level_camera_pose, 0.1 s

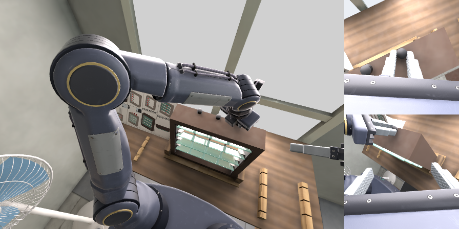R 357 372 179, -50 69 53, 86 48 19, 110. L 242 455 326, 35 90 26, 61 0 -80, 19. Base. Camera 819, 0 78 62, 100 0 0
R589593295450569553586548519110 L560614332535590526561500420019 B500500500

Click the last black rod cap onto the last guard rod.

L561616332534590526561500420000
